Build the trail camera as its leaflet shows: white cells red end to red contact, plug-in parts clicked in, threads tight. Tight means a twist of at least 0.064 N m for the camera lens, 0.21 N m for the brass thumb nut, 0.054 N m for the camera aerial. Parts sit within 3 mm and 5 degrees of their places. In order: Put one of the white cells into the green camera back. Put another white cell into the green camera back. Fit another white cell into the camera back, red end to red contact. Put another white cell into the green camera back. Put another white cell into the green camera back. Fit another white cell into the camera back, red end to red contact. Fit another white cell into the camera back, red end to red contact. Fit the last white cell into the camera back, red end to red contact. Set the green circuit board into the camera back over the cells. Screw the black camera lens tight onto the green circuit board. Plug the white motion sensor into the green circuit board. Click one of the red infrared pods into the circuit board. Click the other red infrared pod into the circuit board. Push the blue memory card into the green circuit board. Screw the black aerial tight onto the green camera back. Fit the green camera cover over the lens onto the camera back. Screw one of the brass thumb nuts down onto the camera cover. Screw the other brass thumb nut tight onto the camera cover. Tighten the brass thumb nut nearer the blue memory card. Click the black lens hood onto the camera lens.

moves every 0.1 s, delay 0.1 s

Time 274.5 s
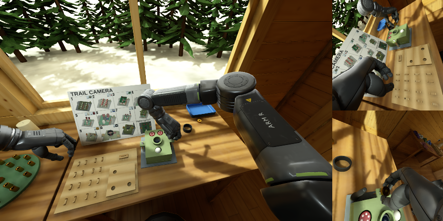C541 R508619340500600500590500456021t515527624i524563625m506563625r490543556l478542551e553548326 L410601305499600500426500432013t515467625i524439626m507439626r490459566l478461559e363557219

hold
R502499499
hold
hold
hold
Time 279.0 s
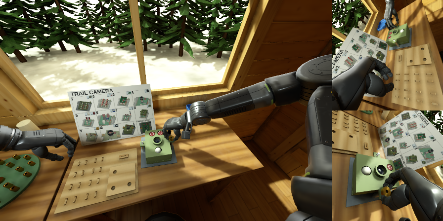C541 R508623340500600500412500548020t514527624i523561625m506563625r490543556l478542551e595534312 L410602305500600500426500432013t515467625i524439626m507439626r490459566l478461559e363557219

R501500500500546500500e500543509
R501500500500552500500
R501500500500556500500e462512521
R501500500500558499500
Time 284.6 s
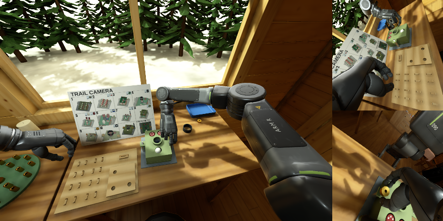C541 R508623340499600499525499403034t515522624i523571625m506571625r490540566l478539559e562557327 L410602305499600500426500432013t515467625i524439626m507439626r490459566l478461559e363557219

R502498501501442499500e478489500
R502498500501453499500e485484499
R502498500501475500500
hold
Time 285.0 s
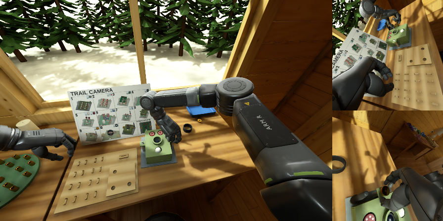C541 R508622340500600500586500450034t515522624i523571625m506571625r490540566l478539559e554552327 L410601305500600500426500432013t515467625i524439626m507439626r490459566l478461559e363557219

hold
hold
Rt500504500i500495500m500495500
R500499499500501500500
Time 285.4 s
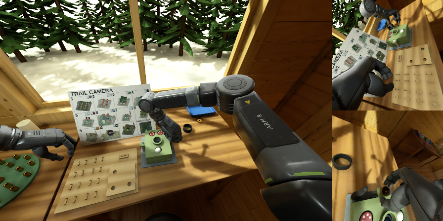C541 R508622340500600500590500456034t515522624i523571625m506571625r490540566l478539559e553551327 L410601305499600500426500432013t515467625i524439626m507439626r490459566l478461559e363557219

Ri500495500m500495500
Rt499503500i500495500m500495500
Rt499503500i500495500m500495500
Rt500503500i500499500m500495500
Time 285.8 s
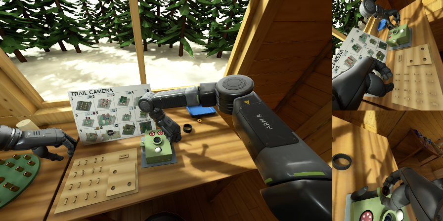C541 R508622340500600500589500455024t515526624i523565625m506565625r490540566l478539559e553551327 L410601305500600500426500432013t515467625i524439626m507439626r490459566l478461559e363557219

Ri500498499m500499499
R501500500500503500500t501507498i500496498m500498498r500500498l501500499
R501500500500514500500t501510497i499494498m500496497r500500497l501500497
R501499499500528500500t501508498i499496499m500496499r500500497e505504500
R501499499500543500500i499495499r500500497l501500497
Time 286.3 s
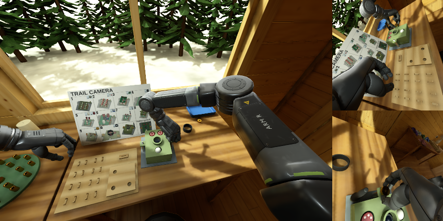C541 R508622340500600500588500452021t515528624i524564625m506564625r490540565l479539559e553552327 L410601305500600500426500432013t515467625i524439626m507439626r490459566l478461559e363557219

R502499499500553500500r500500497e520508500
R502500499500556500500t501508498m500495498r500500497l500500498
R501499499500557500500t502510498r500500497l500500498e535505497
R501499499500557500500t502512497i499495499m500495498l500500498
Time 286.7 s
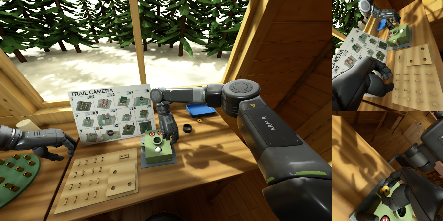C541 R508623340500600500530500405021t515527624i524563625m506563625r490540561l479539555e561555326 L410602305500600500426500432013t515467625i524439626m507439626r490459566l478461559e363557219

R502499499500558500500r500501497l500501498e547499491
R502500499500558500500i499494498
R502500499501557500500l500501499e550493483
R502499499501557501500t503512497r499501499l500501499
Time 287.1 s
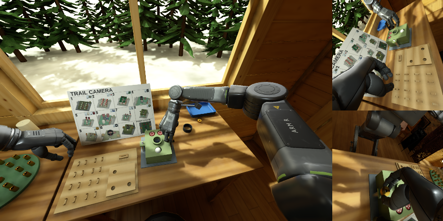C541 R508622340501600500448500414020t514528624i524563625m506563625r491541557l479540552e579555323 L410601305500600500426500432013t515467625i524439626m507439626r490459566l478461559e363557219

R502499499501556501500e542485479
R501499499500550501500
R501499498500543501500r500502499l500501499e517474486 Le500500500
R501499498501537500500
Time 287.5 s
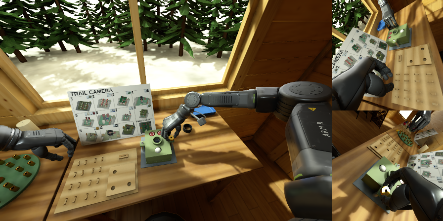C541 R508622340501600499402501478020t515528624i524563625m506563625r490542557l478541551e595549315 L410601305500600500426500432013t515467625i524439626m507439626r490459566l478461559e363557219

R501499498501530500500
R500499498501522500500
R501500498501518500500
R501499498500517500500e482471499
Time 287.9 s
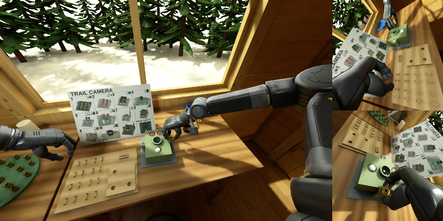C541 R508623340500600499403500523020t515528624i524563625m506563625r490543556l478542551e595537312 L410601305499600500426500432013t515467625i524439626m507439626r490459566l478461559e363557219

R501499497500517499500e492487499
R500500497500517499500e507510500
R500500497500524500500e520535501
R501500498500535500500t505512497i499495499m499494498e518551504
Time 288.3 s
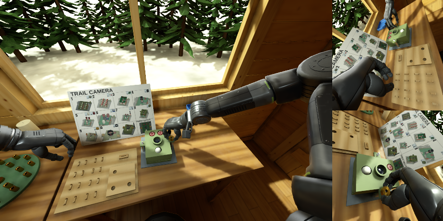C541 R508623340500600499412501547020t514528624i524563625m506563625r490543556l478542551e593531312 L410601305500600500426500432013t515467625i524439626m507439626r490459566l478461559e363557219

R501499499501544500500e506548508 Le500499500
R501499499501551500500
R500500499501555499500
R499500499501558499500e450508525
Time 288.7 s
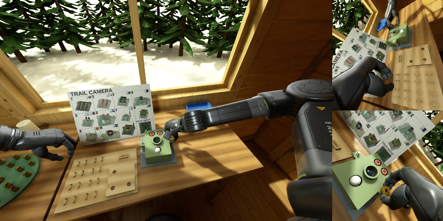C541 R508623340500600499445501584020t516528624i524564625m506563625r490543556l478542551e595549315 L410601305499600500426499432013t515467625i524439626m507439626r490459566l478461559e363557219

R499499499500558499500e445503522 Le499500500
R500499499500558499500e445504518
R500500499500558499500e447503513
R500500499500558499500t501511497i499493498e448493508
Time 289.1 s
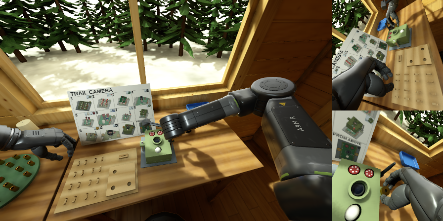C541 R508622340499600499535501594020t516528624i523564625m505563625r490543556l478542551e575551324 L410601305499600500426500432013t515467625i524439626m507439626r490459566l478461559e363557219

R500499499500556499500e451479503
R500499499500541499500e468485501
R501499499500526499500e481492500 Le500500500
R501499499499519499500e486493499
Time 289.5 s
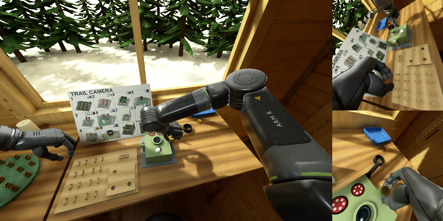C541 R508622340499600501590500544020t515528624i523564625m505563625r490543556l478542551e558545326 L410601305500600500426500432013t515467625i524439626m507439626r490459566l478461559e363557219

R501499500499517500500e486490498
R501499499500517500500 Le500501500
R500500498500516500500e481481495
R500500499499513500500e474462489
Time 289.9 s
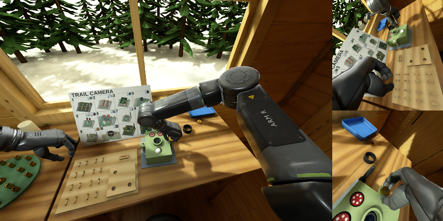C541 R508624340500600500598500519020t515528624i523564625m505563625r490543556l478542551e553545326 L410602306499600500426500432013t515467625i524439626m507439626r490459566l478461559e363557219

R501498500500507500500
Re493489496
hold
hold
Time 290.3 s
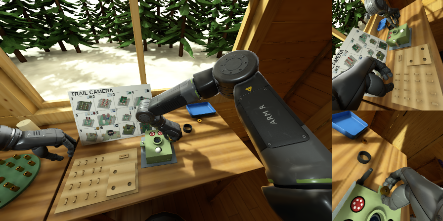C541 R509623340500600500600500506020t515528624i524564625m505563625r490543556l478542551e546534323 L410602305500600500426500432013t515467625i524439626m507439626r490459566l478461559e364557219

Rt501506499i499496499m500497499
R501499500500497500500t500501500i500499500m500499500e506505502
R501499500500486500500t500499500i500501500m500501500e510507503
R501499500500472500500t500499500i500502500m500502500e515506503
